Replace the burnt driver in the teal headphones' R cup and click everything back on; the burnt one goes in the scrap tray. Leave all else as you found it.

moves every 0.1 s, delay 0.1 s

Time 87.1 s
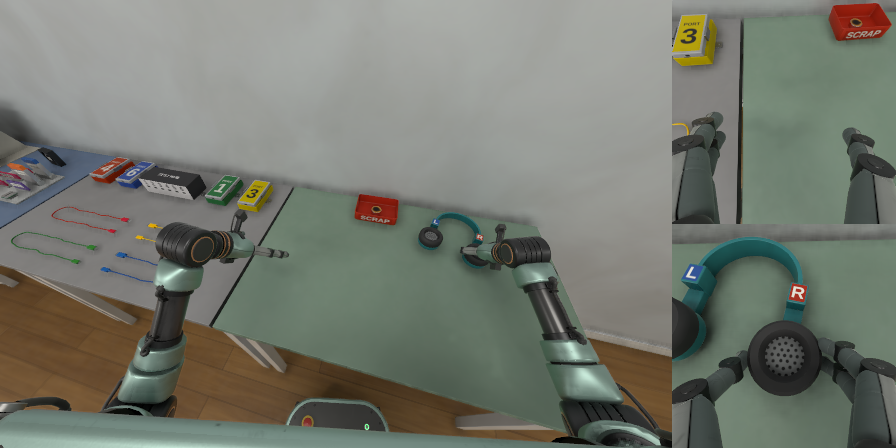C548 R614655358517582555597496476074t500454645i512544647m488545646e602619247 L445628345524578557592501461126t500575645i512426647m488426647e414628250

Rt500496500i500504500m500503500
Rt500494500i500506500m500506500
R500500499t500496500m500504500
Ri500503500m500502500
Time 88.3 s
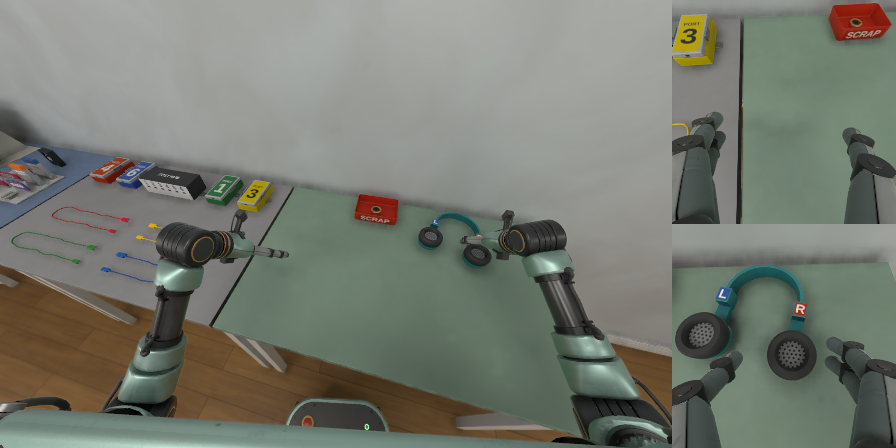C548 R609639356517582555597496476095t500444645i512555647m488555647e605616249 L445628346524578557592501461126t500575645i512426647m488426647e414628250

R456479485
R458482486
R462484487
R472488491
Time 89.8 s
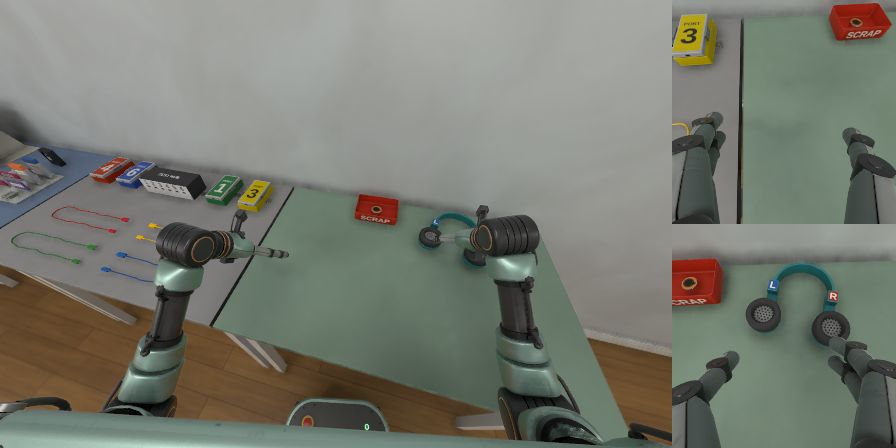C548 R585628348517582555597496476099t500441645i512558647m488557646e583627252 L445628346524578557592500461126t500575645i512426647m488426647e414628250

hold
hold
hold
hold
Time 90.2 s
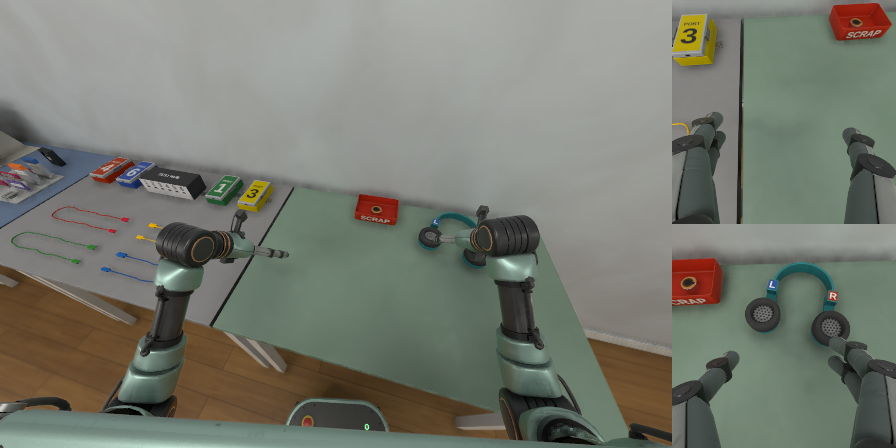C548 R585628348517582555597496476099t500441645i512558647m488557646e584627252 L445628346524578557592500461126t500575645i512426647m488426647e414628250

hold
hold
hold
hold
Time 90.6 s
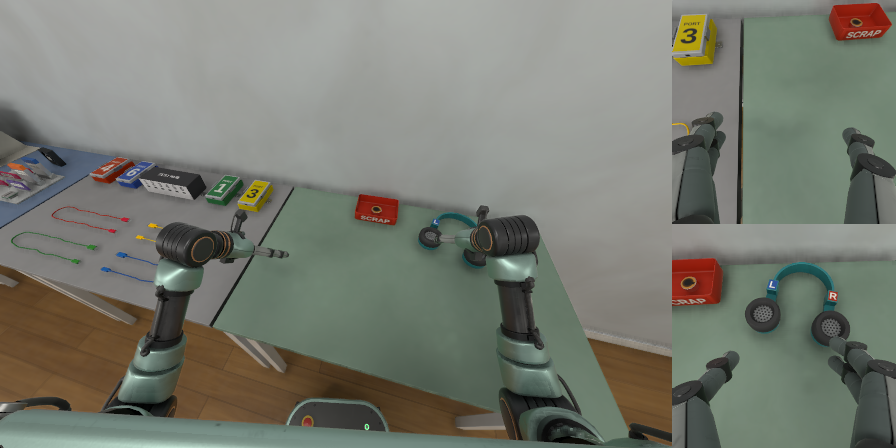C548 R585628348517582555597496476099t500441645i512558647m488557646e584627252 L445628346524578557592500461126t500575645i512426647m488426647e414628250

done
